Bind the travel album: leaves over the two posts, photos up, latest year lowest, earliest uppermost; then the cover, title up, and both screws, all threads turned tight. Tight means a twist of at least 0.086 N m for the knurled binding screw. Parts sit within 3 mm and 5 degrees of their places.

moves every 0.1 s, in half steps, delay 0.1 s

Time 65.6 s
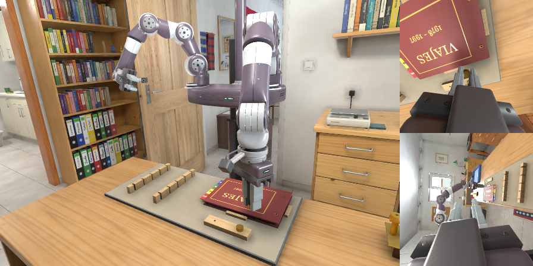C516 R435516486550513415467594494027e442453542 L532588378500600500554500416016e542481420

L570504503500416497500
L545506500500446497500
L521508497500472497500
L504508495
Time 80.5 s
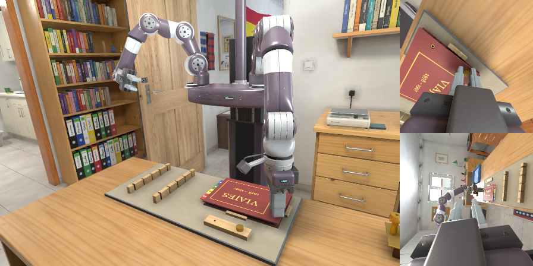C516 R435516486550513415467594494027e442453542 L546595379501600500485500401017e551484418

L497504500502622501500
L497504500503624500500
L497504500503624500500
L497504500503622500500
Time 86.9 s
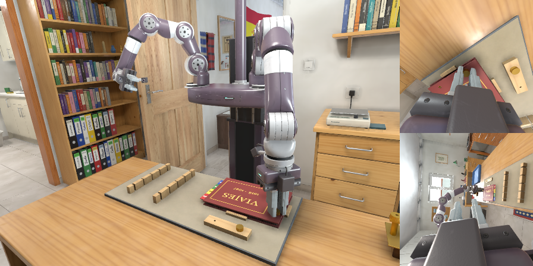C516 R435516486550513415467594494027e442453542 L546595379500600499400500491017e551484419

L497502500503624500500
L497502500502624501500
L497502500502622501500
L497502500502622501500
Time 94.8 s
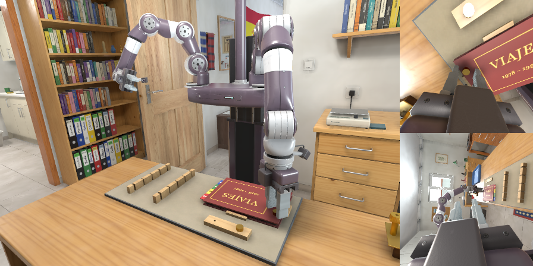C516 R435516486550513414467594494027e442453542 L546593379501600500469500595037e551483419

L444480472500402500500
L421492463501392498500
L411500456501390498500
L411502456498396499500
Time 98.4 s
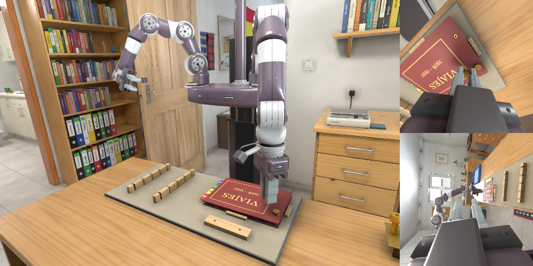C516 R435516486550513415467594494027e442454542 L544589387499600500527500404017e550476422

L555502546501388498500
L543504535501410498500
L530508526501436498500
L514508512501466498500
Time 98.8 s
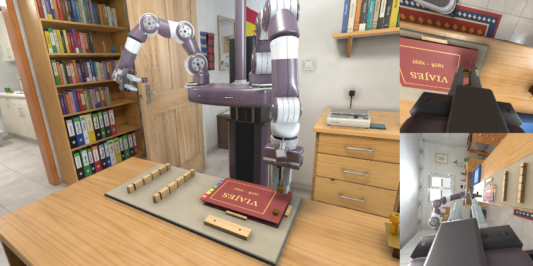C516 R435516486550513415467594494027e442454542 L555589397499600500586501449017e557471425

L503508500
L498506496
hold
hold
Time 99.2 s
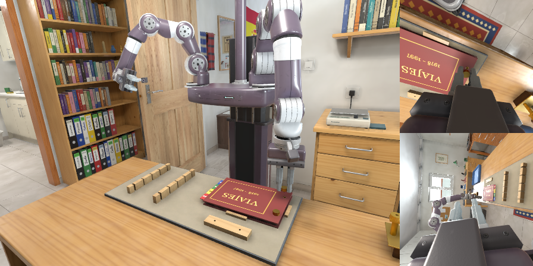C516 R435516486550513414467594494027e442454542 L557590399500600500593500463017e558471425

Re518494513 L500512497
L501522496
L501522496
L500516494
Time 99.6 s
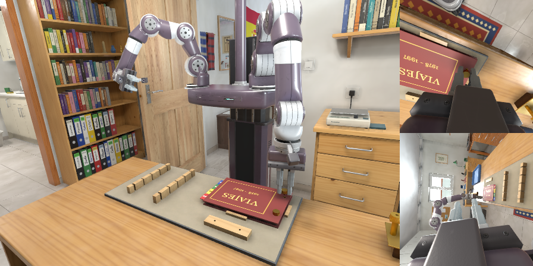C516 R435516486550513414467594494027e443454543 L558592398500600500593500463017e558473425

L500514497
L500510497
hold
hold
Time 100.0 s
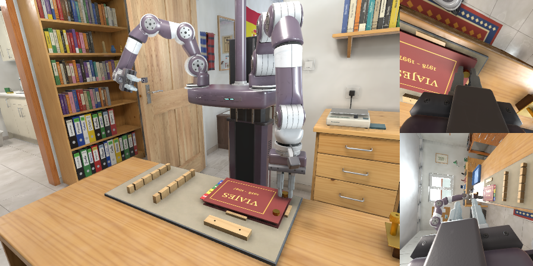C516 R435516486550513414467594494027e443454543 L558594398499600500593500463017e559475424

L497504497
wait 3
L498506499500508500500
L498506499500546500500
L497506497500586500500
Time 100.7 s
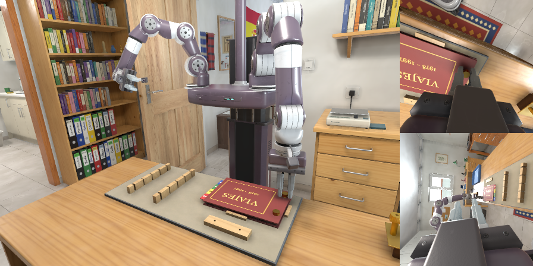C516 R435516486550513414467594494027e443454543 L558595398500600500591500458017e559475424

L498504496500608500500
L498504499502614501500
L498504499502614501500
L497506500502614501500
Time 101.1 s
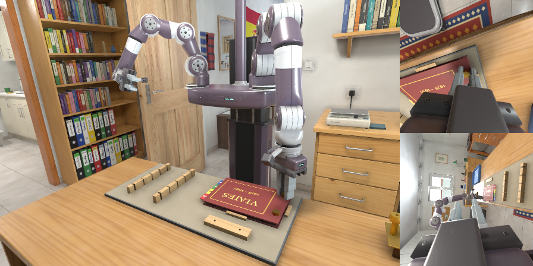C516 R435516486550513415467594494027e443454543 L558595398500600500535500406017e559476424

L497506500502614501500
L497506500502614501500
L497506500502614501500
L496506502502614501500
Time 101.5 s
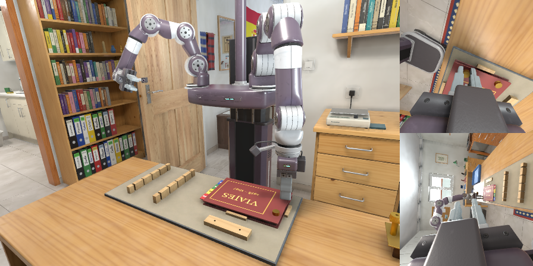C516 R435516486550513414467594494027e443454543 L558595398500600499455500411017e559476424

L497506503502614501500
L497506503502614501500
L497506503502614501500
L499506502502614501500
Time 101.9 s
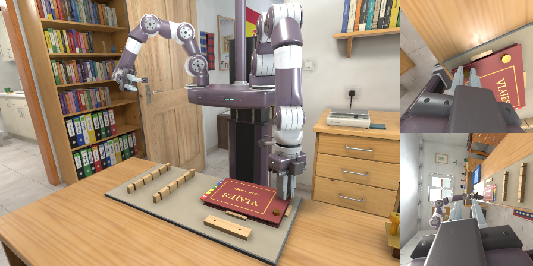C516 R435516486550513414467594494027e443454543 L558595398500600499404500472017e558476424

L499506502502614501500
L499506502502614501500
L499506502502614501500
L499506502503614500500
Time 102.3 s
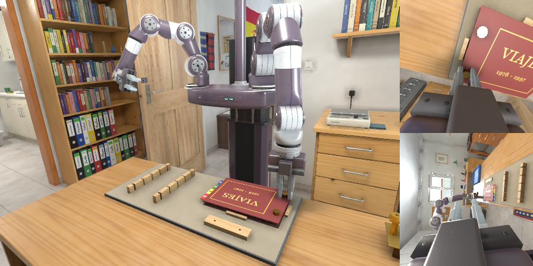C516 R435516486550513414467594494027e443454543 L558595398500600499415500552017e559476424

L500506500503614500500
L500506500502614501500
L500506500502614501500
L501508498500614500500
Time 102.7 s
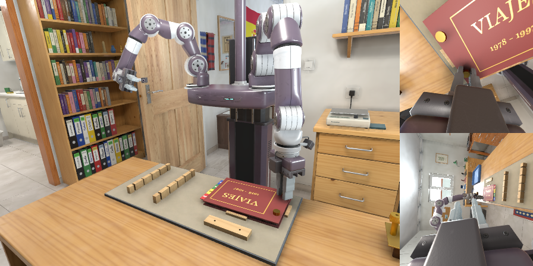C516 R435516486550513414467594494027e443454543 L557595398500600500480500598017e558476424

L501506498500614500500
L501506498500614500500
L503506497500614500500
L501506496502614501500
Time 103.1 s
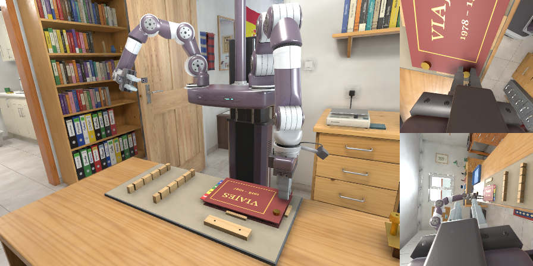C516 R435516486550513414467594494027e443454543 L557595398500600500559500581017e558476424

L501506496502614501500
L498506496500606500500
L498506496500568500500
hold
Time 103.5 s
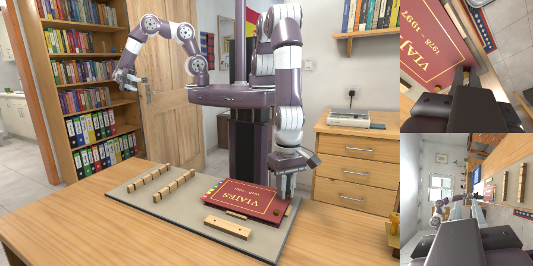C516 R435516486550513415467594494027e443454543 L558595398500600500598500518017e558476424

L498506496500504500500
hold
L497504497500492500510
L497502495500450500509
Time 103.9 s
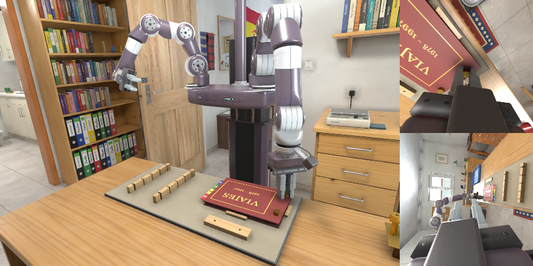C516 R435516486550513414467594494027e443454543 L558595398500600500599500513017e558476424

L497502495500404500500
L497502495500380500500
L497502497501378498500
L498502499500378497500
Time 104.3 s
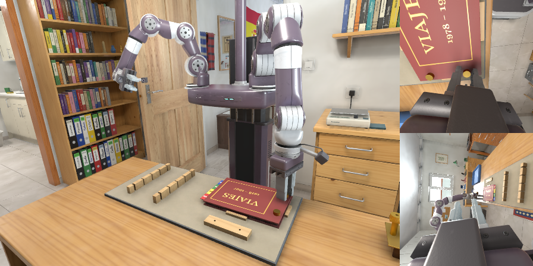C516 R435516486550513414467594494027e443454543 L558595398499600500570500572026e559476424

L498504499500378497500
L497504497500376500500
L497504497500376500500
L500504497501378498500
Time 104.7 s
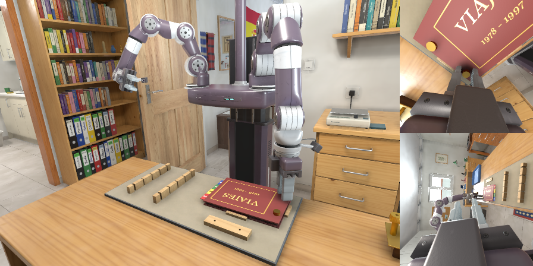C516 R435516486550513414467594494027e443454543 L557595398499600500488500599026e558476424

L498502499501378498500
L497502497501378498500
L497504497501376498500
L498504496501376498500
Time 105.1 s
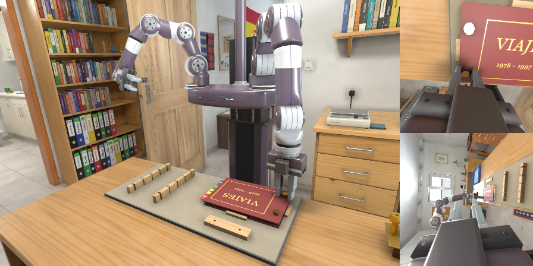C516 R435516486550513414467594494027e443454543 L557595398500600500416500554026e558476424

L500504497498378499500
L498502499498378499500
L498502499501378498500
L497504497501378498500
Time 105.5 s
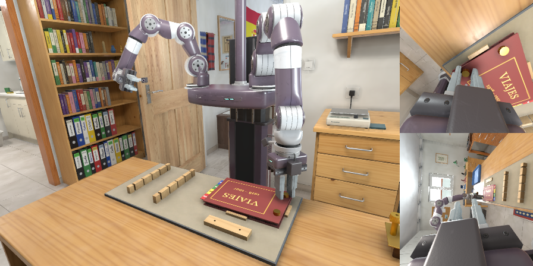C516 R435516486550513414467594494027e443454543 L558595398500600500405500469026e558476424

L497504497500376500500
L497504497498376499500
L498502499501378498500
L498502499501378498500
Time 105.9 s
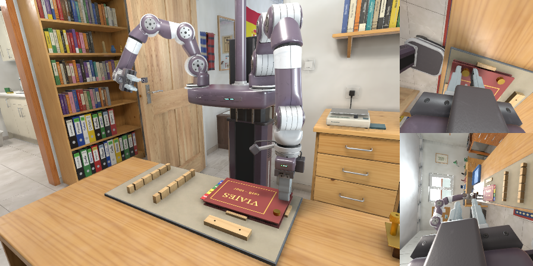C516 R435516486550513414467594494027e443454543 L558595398500600500464500407026e558476424

L498504496498378499500
L498504496498378499500
L497504497500378500500
L498502499501376498500
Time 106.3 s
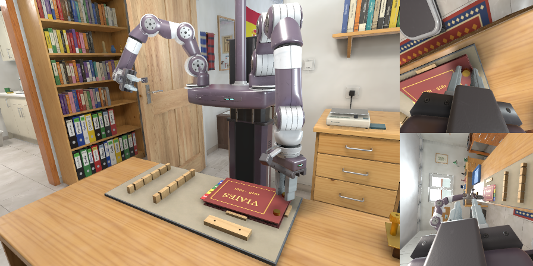C516 R435516486550513414467594494027e443454543 L558595398500600500550500413026e558476424

L498502499501386498488
L497504497500428500500
L497504497500484500500
L497504497500548500500
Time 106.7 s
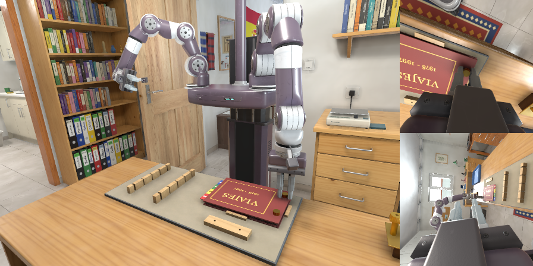C516 R435516486550513415467594494027e443454543 L558595398499600500592501461017e559476424

L497504497500596500500
L497504497500618500500
L497504497499622502500
L498504496500622503500
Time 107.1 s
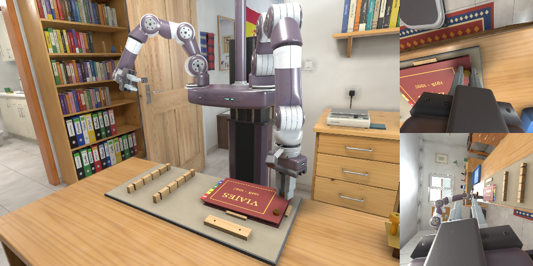C516 R435516486550513414467594494027e443454543 L558595398500600500547500412017e558476424

L498504496502624501500
L498504496500624500500
L497504497499624502500
L497504497500622503500
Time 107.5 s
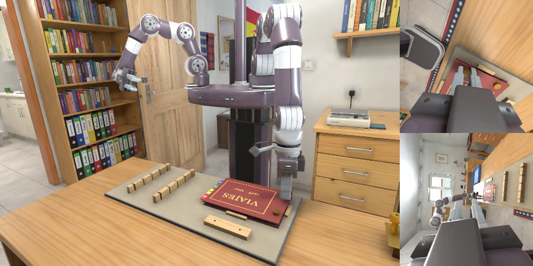C516 R435516486550513414467594494027e443454543 L558595398500600500461500408017e558476424

L498504499502622501500
L500504497500624500500
L498504496500624500500
L498504496500624500500
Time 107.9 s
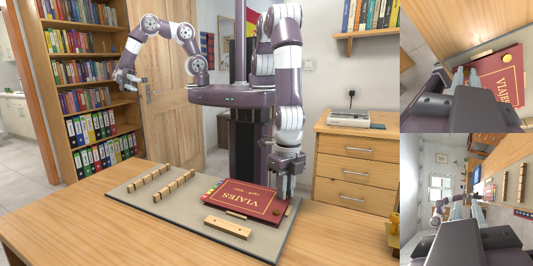C516 R435516486550513414467594494027e443454543 L558595398500600500404500472017e558476424

L497504497502622501500
L497504497500622503500
L497504497500622503500
L497504497499624502500
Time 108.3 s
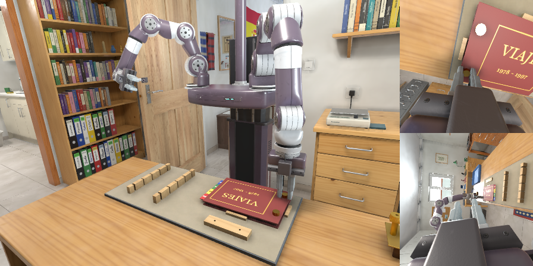C516 R435516486550513415467594494027e443454543 L558595398500600500417500556017e558476424

L497504497500624500500
L497504497500622500500
L496504499502622501500
L496504499502624501500
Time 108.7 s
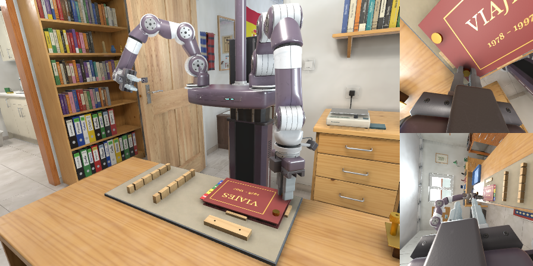C516 R435516486550513415467594494027e443454543 L558595398500600500492500600017e558476424

L496504499500624503500
L497504500500622503500
L497504500500622503500
L497504500500624500500
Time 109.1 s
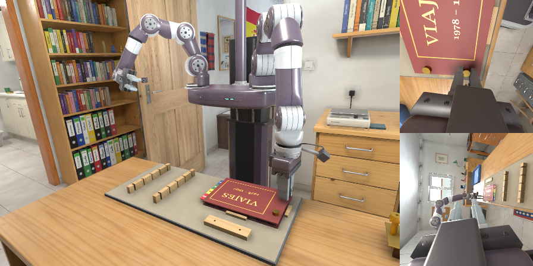C516 R435516486550513415467594494027e443454543 L558595398500600500572500569017e558476424

L497504500500616500500
L497504500502574501500
L497504500502528501500
hold
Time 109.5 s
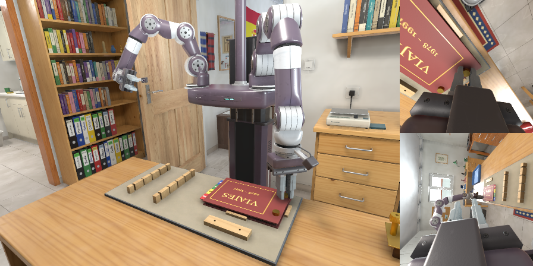C516 R435516486550513414467594494027e443454543 L558595398500600500599500510017e558476424

hold
L499504502500450500510
L499504502500400500508
L498502499500378500500
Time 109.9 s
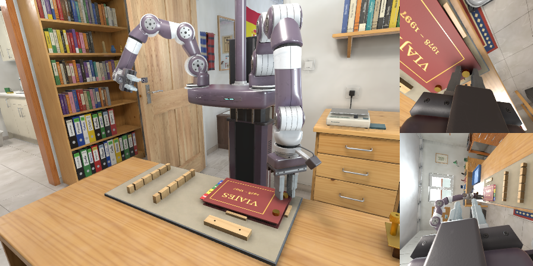C516 R435516486550513414467594494027e443454543 L558595398500600500595500532027e558476424

L498502499501378498500
L497502497501376498500
L497504497501376498500
L497504497501376498500
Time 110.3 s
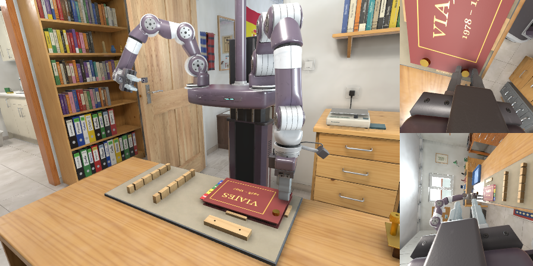C516 R435516486550513414467594494027e443454543 L558595398500600500534500594025e558476424

L498504499501378498500
L498502499500378497500
L500502497500376497500
L497502497500376500500
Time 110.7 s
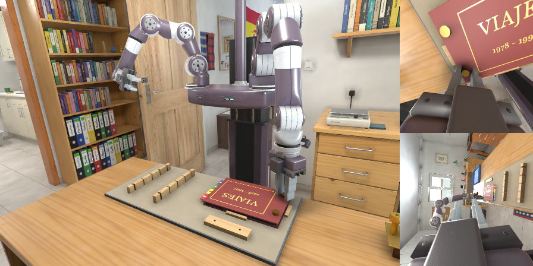C516 R435516486550513414467594494027e443454543 L558595398500600500449500586025e558476424

L497504497500376500500
L497504497501376498500
L498504496501378498500
L498504499500378500500
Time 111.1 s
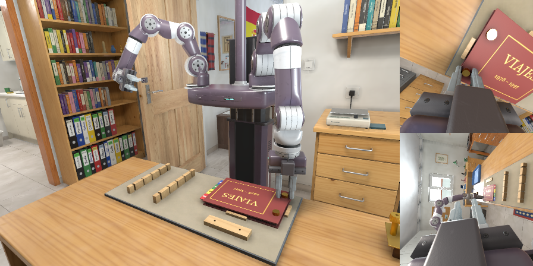C516 R435516486550513414467594494027e443454543 L557595398500600500401500514025e558476424

L498504499500376500500
L498502499501376498500
L498502496501376498500
L497504497500376497500
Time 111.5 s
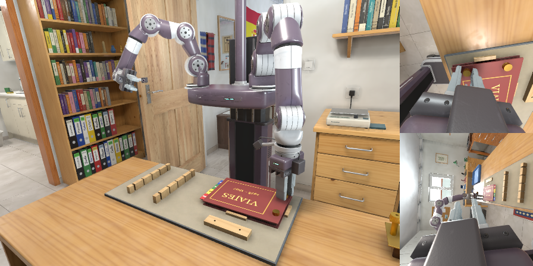C516 R435516486550513414467594494027e443454543 L558595398500600500427500432025e558476424

L497504497500378497500
L498504499500378500500
L498502499500376500500
L498502499501376498500
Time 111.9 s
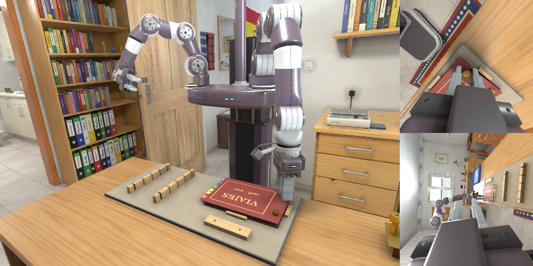C516 R435516486550513414467594494027e443454543 L558595398500600500507500400025e558476424

L497502497500376497500
L498504496500376497500
L497504497498386499488
L498504499500428500500
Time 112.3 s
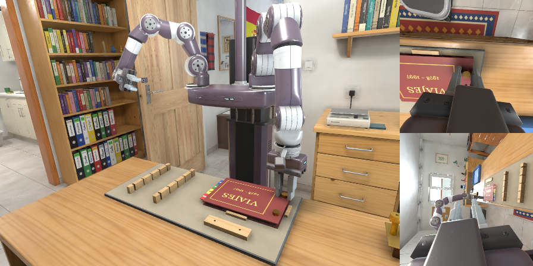C516 R435516486550513414467594494027e443454543 L558595398500600500582500443024e558476424

L498504499500484500500
L498504499500548500500
L498504499500596500500
L498504499502618501500
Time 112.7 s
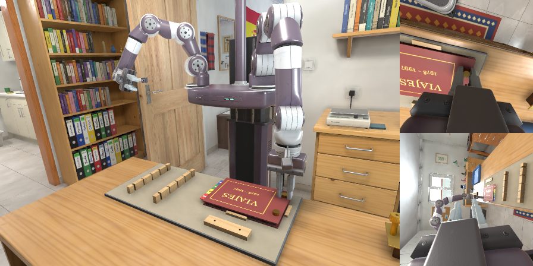C516 R435516486550513414467594494027e443454543 L558595398500600500580500440017e558476424

L497504500502622501500
L497504500502624501500
L497504500502624501500
L497504500502622501500
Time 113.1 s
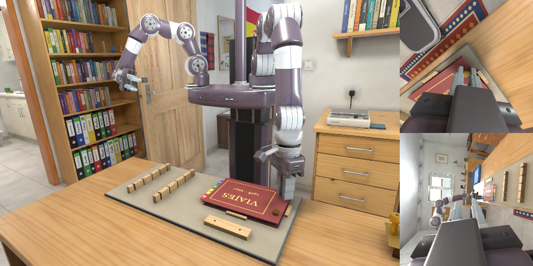C516 R435516486550513415467594494027e443454543 L558595398500600500504500400017e558476424

L497504500502622501500
L497504500502624501500
L496504502502624501500
L496504502502622501500
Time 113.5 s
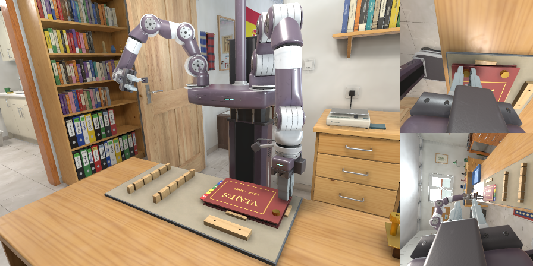C516 R435516486550513415467594494027e443454543 L558595398500600500425500434017e558476424

L496502502502622501500
L496502502502622501500
L497502500502624501500
L497502500502624501500
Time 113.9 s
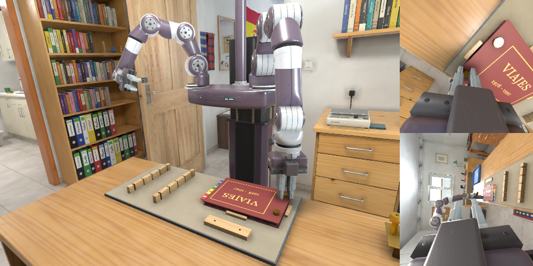C516 R435516486550513415467594494027e443454543 L558595398500600500401500516017e558476424

L497502500502622501500
L497502500502622501500
L498502499502622501500
L498502499502624501500
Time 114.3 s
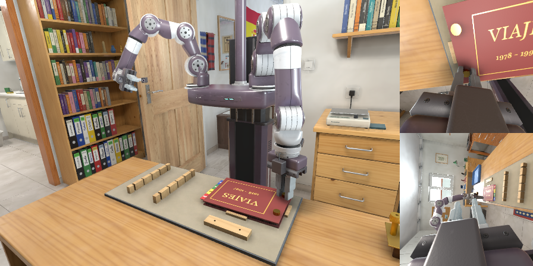C516 R435516486550513414467594494027e443454543 L558595398500600500450500587017e558476424

L498502499502624501500
L497502497500624500500
L497502497499622502500
L497502497500622503500
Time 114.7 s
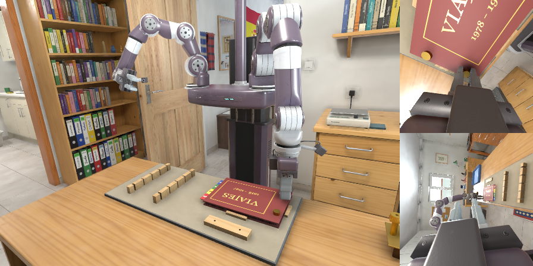C516 R435516486550513414467594494027e443454543 L558595398500600500536500593017e558476424

L498502496502624501500
L498502496500624500500
L497502497499614502500
L497502497499574502500
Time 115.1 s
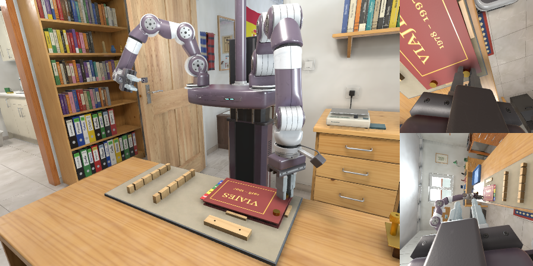C516 R435516486550513415467594494027e443454543 L558595398500600500595500532017e558476424

L498502499500530500500
hold
hold
hold
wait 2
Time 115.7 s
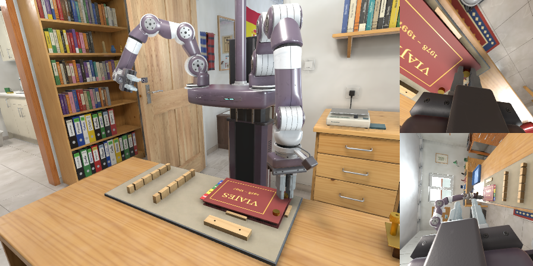C516 R435516486550513414467594494027e443454543 L558595398500600500600500510017e558476424

L500500500
hold
hold
hold
L497502497500450500510
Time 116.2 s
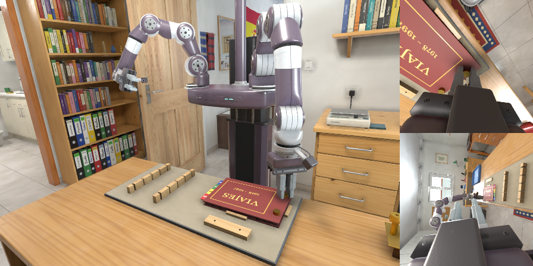C516 R435516486550513414467594494027e443454543 L558595398500600500600500510017e559476424

L495502496500400500508
L495502496501378498500
L498504496501378498500
L498504496501378498500
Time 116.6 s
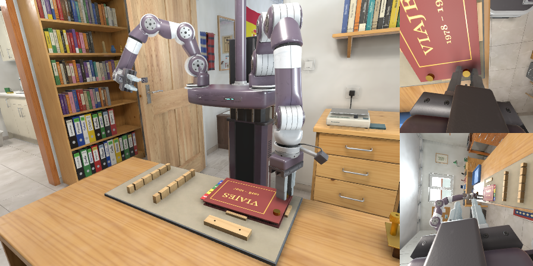C516 R435516486550513414467594494027e443454543 L558595398500600500572500570025e558476424

L498504499501376498500
L498504499500376497500
L498504499500376497500
L497502497500376500500
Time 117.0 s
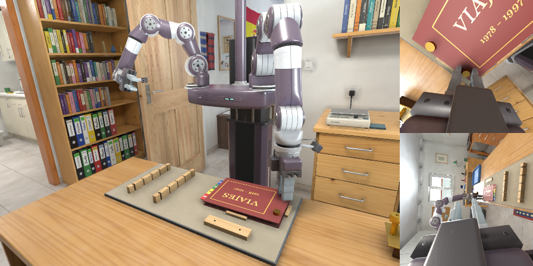C516 R435516486550513415467594494027e443454543 L558595398500600500491500600025e558476424

L497502497500376500500
L500504497501378498500
L498504499501378498500
L497502497501376498500
